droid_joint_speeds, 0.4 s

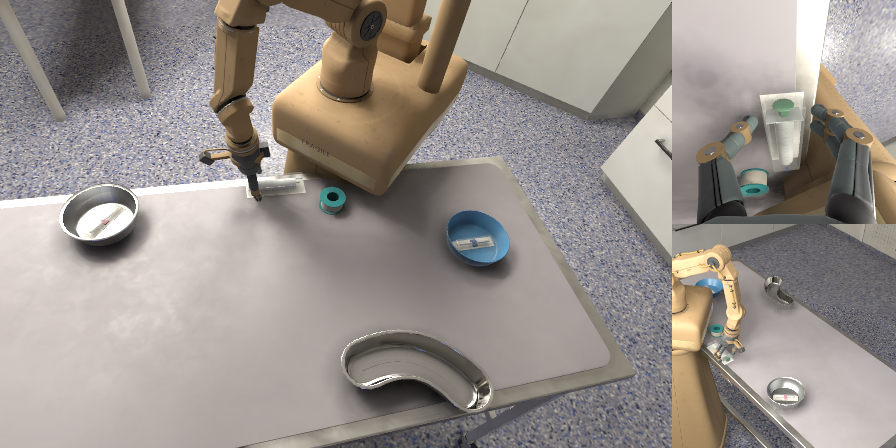R joints 17 52 117 -9 24 115, 276 -71 831, -17 4 -98, -71 -70 10, 54, tips 0 -35 123, 10 34 124, -10 34 123. Torso joints 500. Camera 749 339 1529, -55 -24 -80, -52 85 11

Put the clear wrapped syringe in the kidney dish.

[0.00, 0.00, 0.00, 0.00, 0.00, 0.00, 0.75, 0.000, 0.030, -0.007, 0.000, -0.023, -0.004, 0.000, -0.021, -0.004, 0.000]
